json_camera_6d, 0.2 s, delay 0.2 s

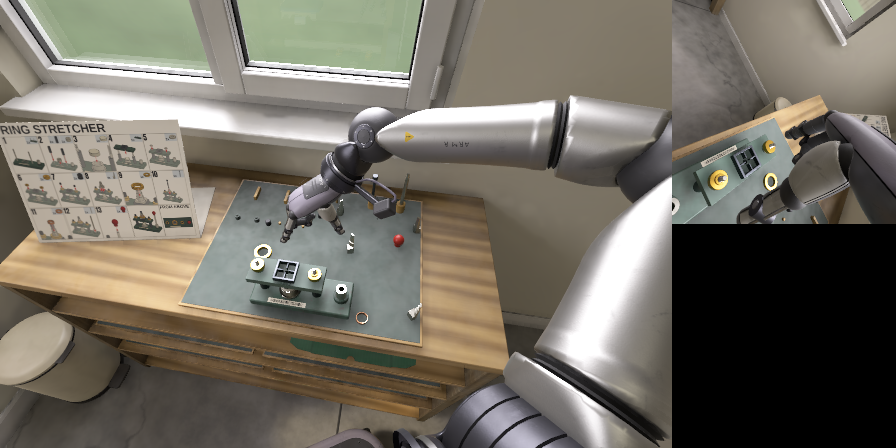R -42 17 530, 0 63 78, -99 13 -11, 59, tips 12 -11 103, 13 86 105, 5 37 62, -8 34 55. Base. Head -20 51. Camera 1479, 0 -63 -78
{"arm": {"position": [-0.042, 0.017, 0.530], "rotation": [0.172, 0.766, -0.619, -0.985, 0.135, -0.106], "gripper": 0.059, "thumb": [0.012, -0.011, 0.103], "index": [0.013, 0.086, 0.105], "middle": [0.005, 0.037, 0.062], "ring": [-0.008, 0.034, 0.055]}, "base": [0.000, 0.000, 0.000], "head": [-0.351, 0.895]}

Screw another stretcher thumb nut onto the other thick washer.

{"arm": {"position": [-0.041, 0.021, 0.535], "rotation": [0.212, 0.856, -0.472, -0.977, 0.168, -0.134], "gripper": 0.036, "thumb": [0.012, 0.007, 0.104], "index": [0.013, 0.070, 0.105], "middle": [0.005, 0.037, 0.062], "ring": [-0.008, 0.034, 0.055]}, "base": [0.000, 0.000, 0.000], "head": [-0.350, 0.895]}
